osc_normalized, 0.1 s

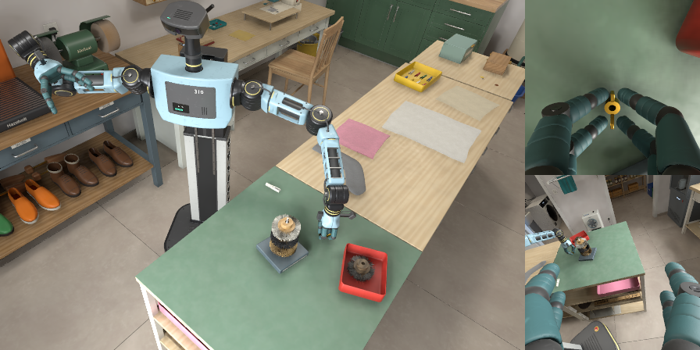R 415 -286 505, 44 78 -44, 78 -58 -25, 112, tips 19 -66 131, 19 66 131, -19 66 131, -19 -66 131. L 410 589 21, 0 0 -100, 99 15 0, 9, tips 19 13 131, 19 -12 131, -19 -13 131, -19 13 131. Base. Camera 1348 393 1158, -73 -5 -68, -13 99 7

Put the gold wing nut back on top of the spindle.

[0.000, 0.000, 0.000, 0.000, 0.000, 0.000, -1.00, 0.000, 0.000, 0.000, 0.000, 0.000, 0.000, 0.000, 0.000, 0.000, 0.000, 0.000, 0.000, 0.000, 0.000, 0.000, 0.000, 0.000, 0.000, 0.99, 0.000, -0.008, 0.000, 0.000, 0.009, 0.000, 0.000, 0.008, 0.000, 0.000, -0.009, 0.000, 0.000, 0.000, 0.000]
